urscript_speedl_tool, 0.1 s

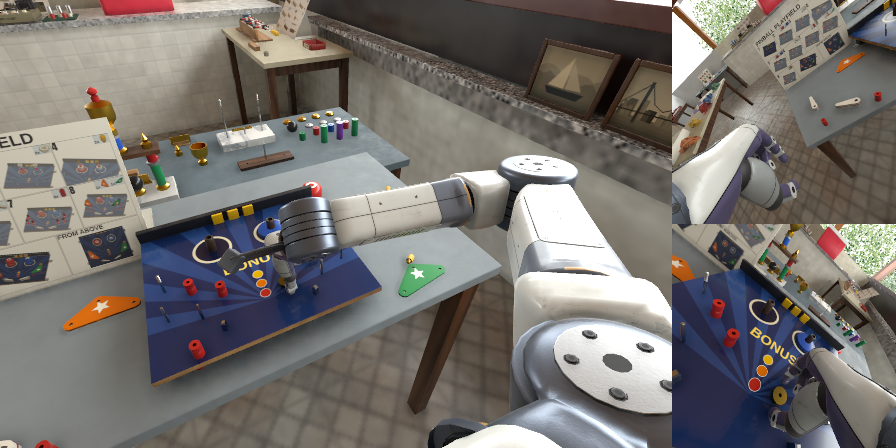R -95 476 404, 0 100 0, -45 0 89, 22, tips 15 22 124, 15 74 125, 6 44 73, -10 40 65, -21 38 59. L -546 329 -110, 0 100 0, 55 0 -84, 15, tips 16 -26 124, 15 -68 126, 6 -44 74, -10 -40 66, -21 -39 60. Base. Head -39 40. Camera 1336, 0 65 76, 100 0 0

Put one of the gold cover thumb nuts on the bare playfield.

speedl(in_tool([-0.045, -0.003, -0.139, 0.00, 0.00, 0.00]), a=5) # right
rq_move(247) # right
set_thumb([0.001, 0.044, -0.011]) # right
set_index([0.007, -0.047, -0.002]) # right
set_middle([0.000, 0.000, 0.000]) # right
set_ring([0.000, -0.001, -0.014]) # right
set_little([0.011, -0.007, -0.018]) # right
speedl(in_tool([0.000, 0.000, 0.000, 0.00, 0.00, 0.00]), a=5) # left
rq_move(214) # left
set_thumb([0.000, 0.000, 0.000]) # left
set_index([0.000, 0.000, 0.000]) # left
set_middle([0.000, 0.000, 0.000]) # left
set_ring([0.000, 0.000, 0.000]) # left
set_little([0.000, 0.000, 0.000]) # left
set_base([0.000, 0.000, 0.00])
set_head([0.00, 0.00])
